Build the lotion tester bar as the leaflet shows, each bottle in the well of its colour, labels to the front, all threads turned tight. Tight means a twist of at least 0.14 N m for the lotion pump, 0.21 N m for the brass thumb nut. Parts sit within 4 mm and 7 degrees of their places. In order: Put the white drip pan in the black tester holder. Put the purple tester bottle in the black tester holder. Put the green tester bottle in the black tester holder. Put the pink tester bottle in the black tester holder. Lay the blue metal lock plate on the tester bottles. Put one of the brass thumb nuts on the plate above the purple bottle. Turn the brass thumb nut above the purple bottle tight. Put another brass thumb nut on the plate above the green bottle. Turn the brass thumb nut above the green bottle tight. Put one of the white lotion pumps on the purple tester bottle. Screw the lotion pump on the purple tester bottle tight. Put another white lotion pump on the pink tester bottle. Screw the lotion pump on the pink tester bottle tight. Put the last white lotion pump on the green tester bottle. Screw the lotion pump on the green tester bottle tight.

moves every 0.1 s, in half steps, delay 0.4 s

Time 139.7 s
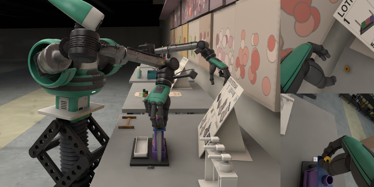C511 R516578514500600501453501412011t525537622i525558624m507567626r490543556l478542551e453510503 L601563656500600500419500559053t515487624i524420625m507419625r490460566l478461560e507525707

Rt488486502i500509501r500500505l500499504
Rt488491501i499503501r500500503l500499503
Rt496496500i500503500m500502500r500500502l500500502
Rr500500502
Rt502501500r500500502l501500502
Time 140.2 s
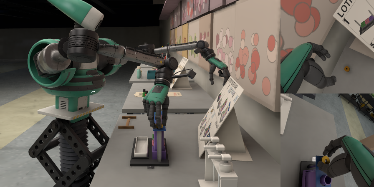C511 R515578514500600501453501412027t523528624i524568625m506572625r490541558l478540553e453510503 L601562656500600500420500559053t515487624i524420625m507419625r490460566l478461560e507525707

Rr500500502
Rr500500502l500500502
Rr500500502
Rl500500501
Rr500499501
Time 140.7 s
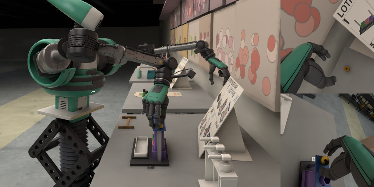C511 R515578514500600501453501412039t515520624i524573625m507574626r490541564l479540558e452510503 L601562656500600500420500559053t515487624i524420625m507419625r490460566l478461560e507525707

hold
R500488500500498500500e498486503 L501512498500498500500t500499500m500501500
R500466500500494500500e493470505 L507536495500492500500t501493500i499504500m500504499r500500499l501500499
R499450497500474500500e476456498 L512568491500484500500t500498500i500502500m500502500r501500500l501500500
R500450488500438500500e452460480 L517596489500476500500t500495500i500503500m500503500r500499500
R497458480500408500500e426468464 L518616485501472498500t501487498i500507499m500507499r500500498l500499498
R496466475502396501500e407492449 L518620485501468498500t500499500i500501500m500501500r499500500l500499500
R496468470500396500500 L515608485501472498500i500499500m500499500r500500501l500500501
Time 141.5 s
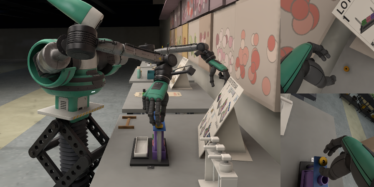C511 R515574514500600501456501410038t515520625i524573625m507574626r490540566l478540559e452507503 L602567656500600500417500556047t515484624i523422625m507422625r490460566l479461559e508525707

R497474469500396500500 L512588491501478498500t499507501
R497476469500394500500 L507558495501488498500
R495480468500394500500 L503526499
R494488465501398498500e406540475 L500506500500498500500
R494502465501402498500
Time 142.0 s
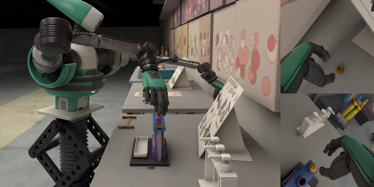C511 R515564508500600501535501406038t515520625i524574625m507574626r490540566l478540559e433502494 L606594652500600501406500535042t515481624i524424625m507424625r490460566l479461559e511531703

R498508471501422498500
R500508484501456498500
hold
hold
hold
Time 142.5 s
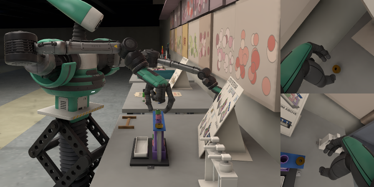C511 R513561500500600500595500468038t515520625i524574625m507574626r490540566l478540559e409511486 L607600652500600501405500531044t515483624i524423625m507424625r490459566l479461560e513533700

hold
hold
L501518498
L501536498498500499500
L500546500
L500542500t500496500i500502500m500502500
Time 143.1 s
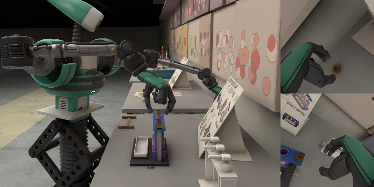C511 R514562499501600500598499479038t515520625i524574625m507574626r490540566l478540559e406514486 L607600652500600501405500531044t515483624i524423625m507424625r490459566l479461560e512533701

L498534499t500491500i500508500m500508500e505504491
L498526499t500487500i500512500m500511500
Lt500489500i500512500m500512500
Lt501496499i500501500m500502500r500500499
L500500500t501488496i499503498m499504498r500500497l500500498
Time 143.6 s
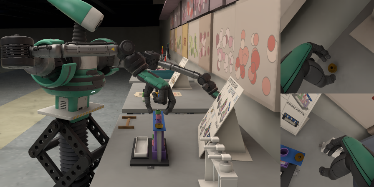C511 R514562499501600500598499479038t515520625i524574625m507574626r490540566l478540559e406514486 L607606652500600500405500531044t515482624i524423625m507424625r490459566l479461560e513536699

Lt502478492i498507497m499508496l501500497
Lt502477491i498511496m499512495r500500497
L500492500t502477491i499512496m500513494r500500497l501499497
L500476500t501480493i499512497m500513495r500500497
L500464500t500483495i499510498m500511496r500500497l500500498
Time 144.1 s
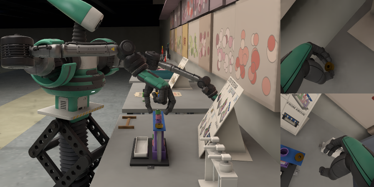C511 R514562499501600500598499479038t515520625i524574625m507574626r490540566l478540559e406514486 L607611652501600500405501531022t516470624i524434625m506433625r490459565l479461559e514536698

L500460500r500500497l500500498
L500468500t500483494i499508497l500500498
L500484500i499507498m500509497r500499497l500499498
Lt500484495i499506498l500499498
Lt500485495
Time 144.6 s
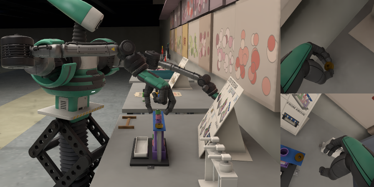C511 R514562499501600500598499479038t515520625i524574625m507574626r490540566l478540559e406514486 L607607652501600500405500531019t516468623i524436625m506434625r490460561l479460555e513535699

Lr499499499l500499499
hold
B499497503
Lt500484495r500499499 B498491508
B497484515
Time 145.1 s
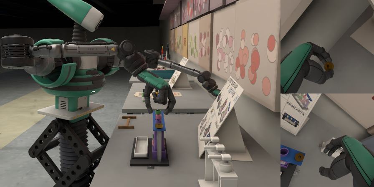C511 R514562499501600500598499479038t515520625i524574625m507574626r490540566l478540559e406514486 L607604652501600500405500531019t515469624i524436625m506434625r490459557l478459552e513534700

B497478520
Lt501483494i498508498m500510496 B496471526
Lt501481494i498509498m500512496 B495465532
Li498510497 B494460537
Lt501480493 B493455541
B493450545
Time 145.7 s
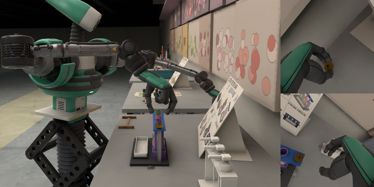C511 R515562498500600500598500482038t515520625i524574625m507574626r490540566l478540559e408514481 L603604654500600500404500528019t514469624i524436625m506434625r490457556l478458551e507534698

R499500497 B493446549
Lt502481494i499508498 B493444552
B492441555
B492439556
B492438557
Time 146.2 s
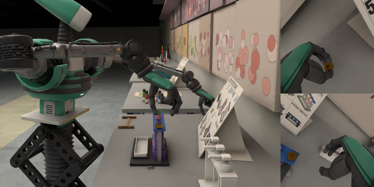C511 R518562493500600500600500495038t515520625i524574625m507574626r490540566l478540559e414514462 L585604660500600500401500515019t514469624i523436625m506434625r490457556l478458551e484534691

B492438557
B492438557
B492439556
B493441554
B493444551
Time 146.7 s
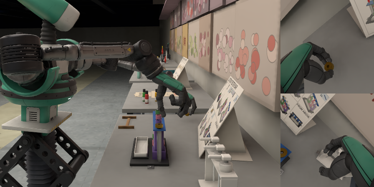C511 R524562487501600500599499515038t515520625i524574625m507574626r490540566l478540559e429514437 L558604663501600500400501496019t514469624i524436625m506434625r490457556l478458551e453534674

B493447548
B493452545
B494456541
Lt501482494 B494461536
B495467530
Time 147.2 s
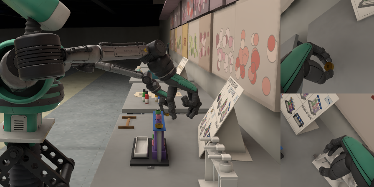C511 R532562482500600500594499534038t515520625i524574625m507574626r490540566l478540559e448514415 L531603661500600501403501476019t514469624i524436625m506434625r490457556l478458551e426534652

B495473525
B497479519
B497486513
B499493507
hold
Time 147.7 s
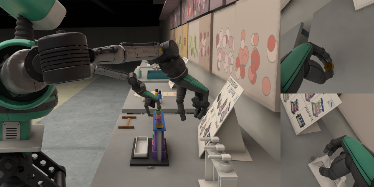C511 R538562480500600501589499546038t515520625i524574625m507574626r490540566l478540559e464514401 L512603657500600501407501463019t514469624i524436625m506434625r490457556l478458551e409534634

hold
hold
hold
hold
L503484474500490500500
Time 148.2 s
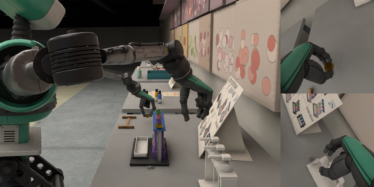C511 R540562479500600501587499550038t515520625i524574625m507574626r490540566l478540559e469514398 L506603655500600501409501459019t514469624i524436625m506434625r490457556l478458551e404534628

L506470448500480500500
L511454419500468500500
L512446399500458500500
L516438388500450500500
L517438386499446502500e552478485
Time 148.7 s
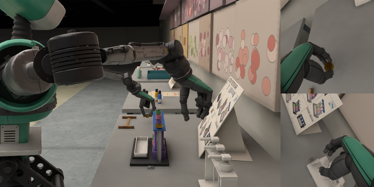C511 R540562480500600500587499550038t515520625i524574625m507574626r490540566l478540559e469514398 L506603654500600501410500457019t514469624i524436625m506434625r490457556l478458551e404534628

L518440384499442502500e573476476
L517442383499440502500e587478466
L515446382501440503500e596480455
L516444381501442503500
L517446379499444502500
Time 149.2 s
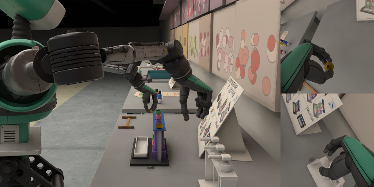C511 R540562480500600500587499550038t515520625i524574625m507574626r490540566l478540559e469514398 L510590630501600500431501427019t514469624i524436625m506434625r490457556l478458551e409530627

L515452378499444502500e598484422
L514462380499448502500e592468412
L515472387499454502500e577458410
L511492415499466502500e556462424
L506510444499478502500e534478448
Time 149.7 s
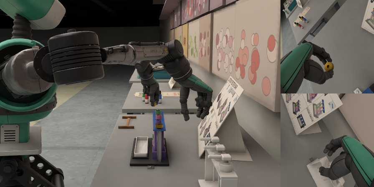C511 R540562480500600500587499550038t515520625i524574625m507574626r490540566l478540559e469514398 L514576601501600501476501403019t514469624i524436625m506434625r490457556l478458551e431525615

L501512473499488502500e518492471
hold
hold
hold
hold
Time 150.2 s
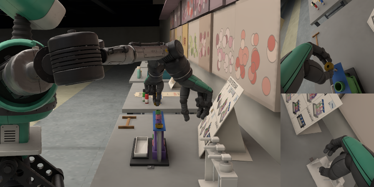C511 R540562479500600501587499550038t515520625i524574625m507574626r490540566l478540559e469514398 L517571577500600501511501401019t514469624i524436625m506434625r490457556l478458551e448517596

L501504503
L502506505e498490499
L501508507e498488499
L500508504t500483495m500512495e498490499
L499514502e498494499
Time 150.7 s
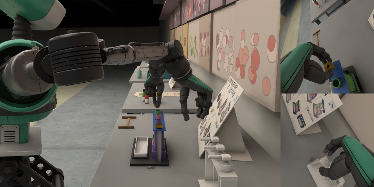C511 R540562480500600500587499550038t515520625i524574625m507574626r490540566l478540559e469514398 L517572575500600501513501401019t514469624i524436625m506434625r490457556l478458551e449517595

L500514500e499492497
L500510500
hold
Li499507498m500510496
Li499506498
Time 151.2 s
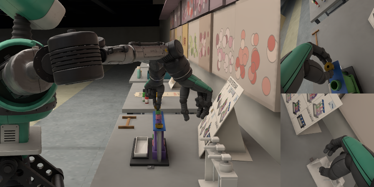C511 R540562480500600500587499550038t515520625i524574625m507574626r490540566l478540559e469514398 L517575577500600500512500401019t514470624i523437625m506435625r490457556l478458551e449515594

hold
L500500500500504500500t501486496i499505498m500508496
L500504500500512500500t501488497i499504499m500507497
L500506500500538500500t501490497i499503499
L499504502498574499500
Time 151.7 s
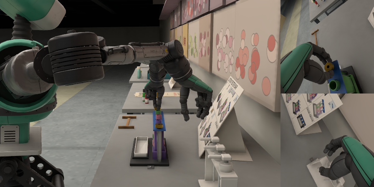C511 R540562480500600500587499550038t515520625i524574625m507574626r490540566l478540559e469514398 L517576577500600500512500401019t514470624i524437625m506435625r490457556l478458551e449515594

L499500502498604499500m500506498e441478570
L498500499500614500500t500488497m500506498
L498500499500616500500t500486496
L498502499500618500500i499504499m500507497e421506568
L498500499498616499500
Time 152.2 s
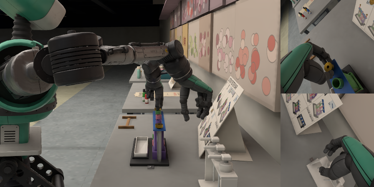C511 R540562479500600501587499550038t515520625i524574625m507574626r490540566l478540559e469514398 L517577577500600500477500403020t514471624i523437625m506435624r490457556l478458551e445514599

L497500498498614499500
Re500500500 L497502501498608499500e446518536
L497500501498598499500m500508497
L498500499498590499500t499486496i500505498
L498500499498586499500
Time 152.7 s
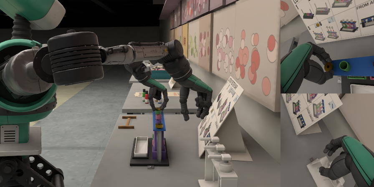C511 R540562480500600501587499550038t515520625i524574625m507574626r490540566l478540559e469514398 L517577576499600501405500468020t515470624i523436625m506435624r490457556l478458551e427513616

L500500500498586499500e505548503
L499500502498588499500m500509497e522562494
L499500502500596500500t499485496
L499500502500606500500
L500500500500614500500t499486496i499505499
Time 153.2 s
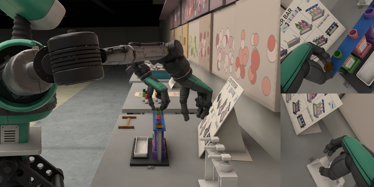C511 R540562480500600500587499550038t515520625i524574625m507574626r490540566l478540559e469514398 L516577576500600501412499548019t515470624i523437624m506434624r490457556l478458551e419519622

L500500500498614499500
L500498500498598499500
L498498499500574500500t499489497i499503499m500507497
L498498499503542499500t500496499i500501500m500503499e535490462
L498498499503518499500t500501500i500499500m500499500
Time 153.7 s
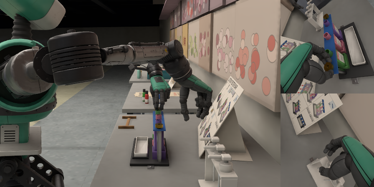C511 R540562480500600500587499550038t515520625i524574625m507574626r490540566l478540559e469514398 L516577577501600501473500596019t514470624i523437624m506434625r490457556l478458551e431530615

Lm500498500
L498500499t499501500i500498500m500497500
Lt500501500i500497500m500497500
Lt500502499i500497500m500495500
hold
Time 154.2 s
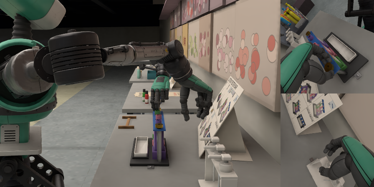C511 R540562480500600500587499550038t515520625i524574625m507574626r490540566l478540559e469514398 L516576577502600499527501596022t515472624i523437625m506435625r490457556l478458551e444530603

Lt500501500m500495501
hold
Lm500496501
hold
hold
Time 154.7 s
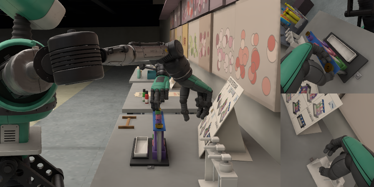C511 R540562480500600500587499550038t515520625i524574625m507574626r490540566l478540559e469514398 L516576577501600499527500596028t515475624i523433624m506431624r490457556l478458551e444530603

L503492499502456501500
L505486498502414501500m500497501e434494569
L503486499500390500500e412490581
L500492500498388499500t500501500i500498500m500502500r500502503l500500502e411484570
L499496502498390499500t500502500i500498501r500502506l500501503e420478554
L498498499498394499500i500497501m500502500r500501505l501503504
L499498497499400497500r500500503l501502505
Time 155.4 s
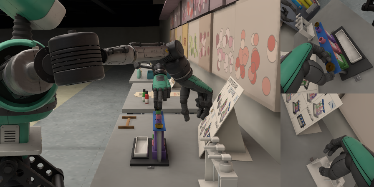C511 R540562479500600501587500550038t515520625i524574625m507574626r490540566l478540559e469514398 L517575577501600501490499600030t515475624i523433624m506427625r490457556l478458551e438530609

L499500497501404498500r500500502l500500503
L500498500500406500500r500500502l500500503
L500498500498404499500r500500502e504490497
L502498501498404499500r500500502
L500500500500398500500r500500502l501500501
